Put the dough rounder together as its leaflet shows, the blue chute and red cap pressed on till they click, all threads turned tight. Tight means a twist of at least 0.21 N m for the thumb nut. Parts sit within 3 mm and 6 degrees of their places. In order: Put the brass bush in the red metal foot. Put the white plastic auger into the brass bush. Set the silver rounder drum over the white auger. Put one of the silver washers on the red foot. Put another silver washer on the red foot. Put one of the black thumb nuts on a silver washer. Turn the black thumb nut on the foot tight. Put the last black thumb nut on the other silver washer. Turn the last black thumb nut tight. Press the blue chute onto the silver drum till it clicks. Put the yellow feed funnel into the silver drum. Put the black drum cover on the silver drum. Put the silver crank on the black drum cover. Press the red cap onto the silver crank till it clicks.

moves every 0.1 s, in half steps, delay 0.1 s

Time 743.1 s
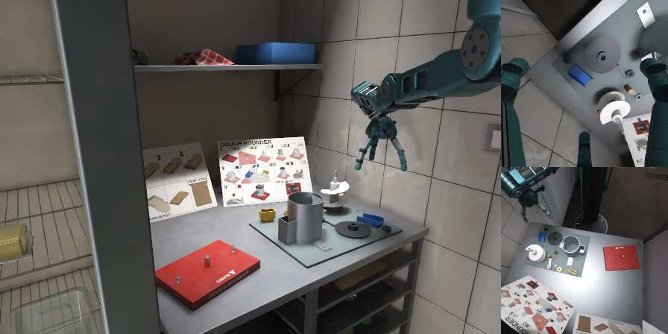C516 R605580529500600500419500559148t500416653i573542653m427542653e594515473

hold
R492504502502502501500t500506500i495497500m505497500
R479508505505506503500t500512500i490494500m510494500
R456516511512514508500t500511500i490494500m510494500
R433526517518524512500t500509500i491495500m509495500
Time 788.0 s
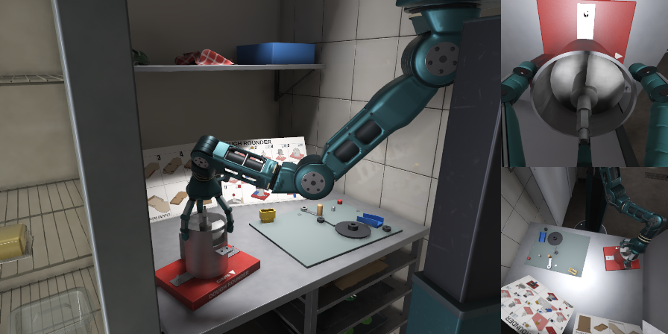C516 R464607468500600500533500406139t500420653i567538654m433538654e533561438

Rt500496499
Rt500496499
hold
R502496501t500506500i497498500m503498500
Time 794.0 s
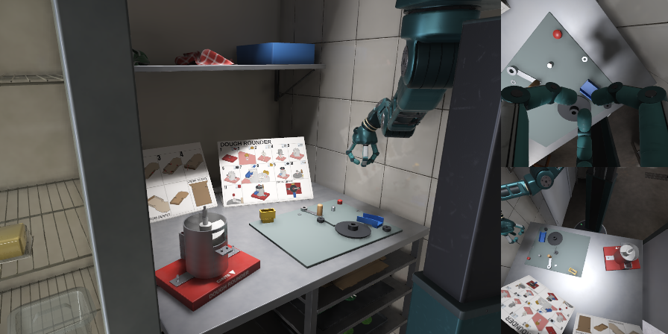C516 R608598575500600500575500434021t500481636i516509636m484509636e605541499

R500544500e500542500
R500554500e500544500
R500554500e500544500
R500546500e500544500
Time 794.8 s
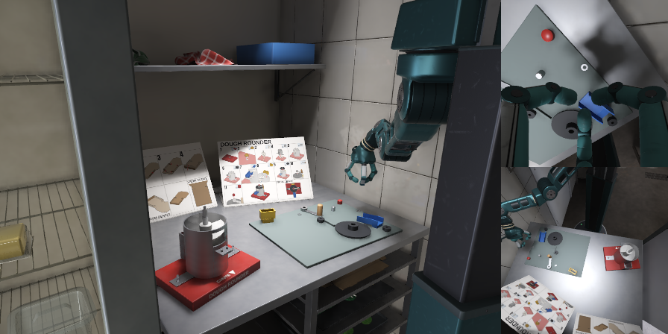C516 R608618575500600500575500434021t500481636i516509636m484509636e606560499

R500542500e500544500
R500540500e500544500
R500542500e500544500
R500546500e500544500
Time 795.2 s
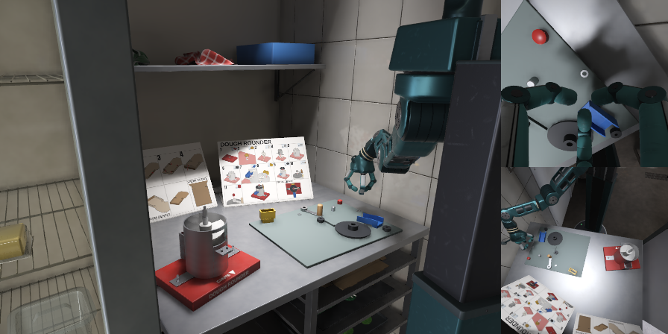C516 R608627575500600500575500434021t500481636i516509636m484509636e606570499

R500546500e500544500
R500542500e498544499
R500538500e498544499
R498530499e500544500
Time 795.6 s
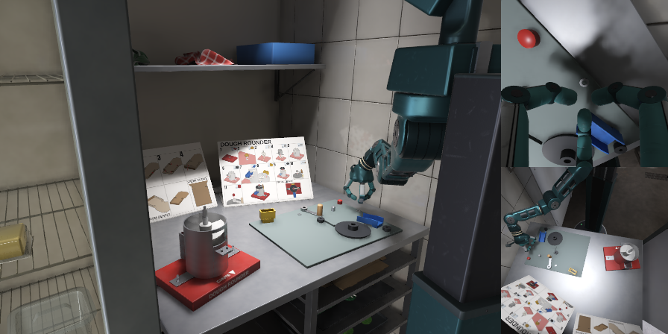C516 R608637575500600500575500434021t500481636i516509636m484509636e606579499

R498518499e500530500
R500508500
hold
hold
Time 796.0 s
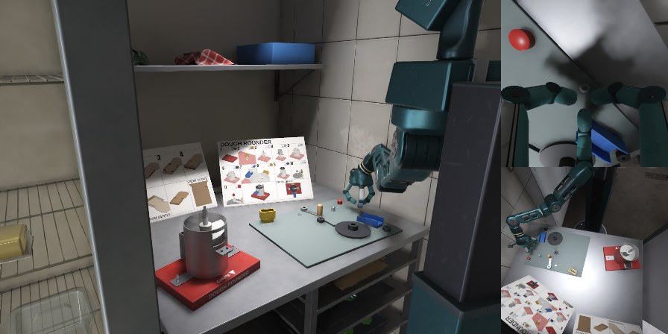C516 R608639575500600500575500434021t500481636i516509636m484509636e605583499

hold
R500516500
R500532500500502500500
R500536500
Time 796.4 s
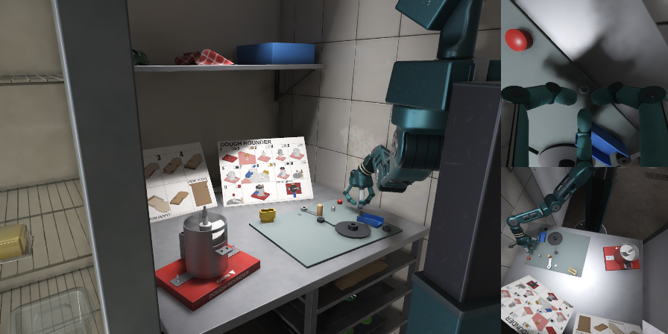C516 R608642575500600500575500434021t500481636i516509636m484509636e606583499

R500530500
R500520500
R499510502
R500504500
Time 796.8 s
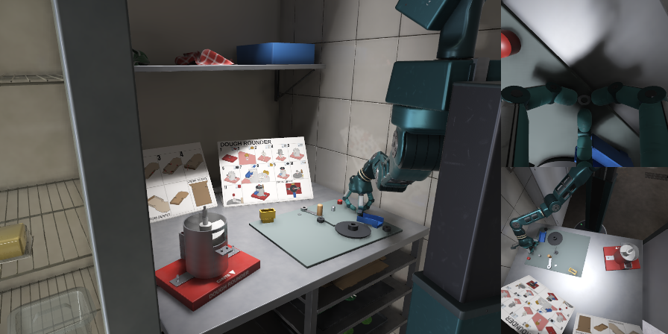C516 R608646575500600500575500434021t500481636i516509636m484509636e606582500

hold
hold
Rt500503500i498499500m502499500
Rt500505500i496498500m504498500
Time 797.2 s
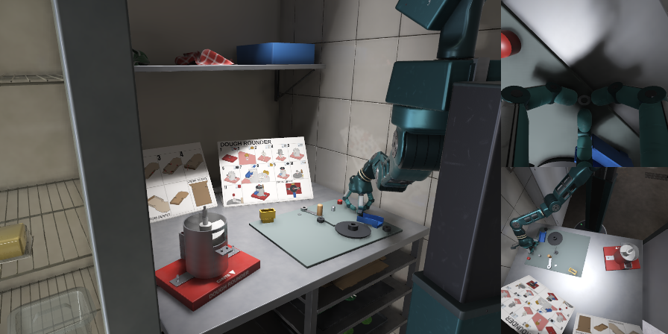C516 R608646575500600500575500434020t500482636i516509636m484509636e606582500

hold
Rt500504501i496498501m504498501
R498502499t500504501i496498501m504498501
Ri496498501m504498501
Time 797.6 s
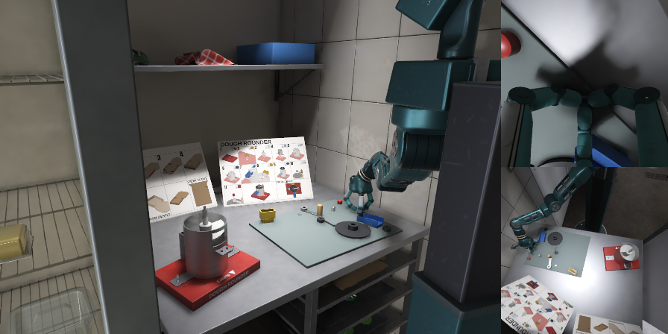C516 R608646575500600500575500434010t500487637i512507637m488507637e606582500

Rt500500499i499499499m501499499
Rt500502497i496498496m504498496
R500504500t500503497i495497496m504497496
hold
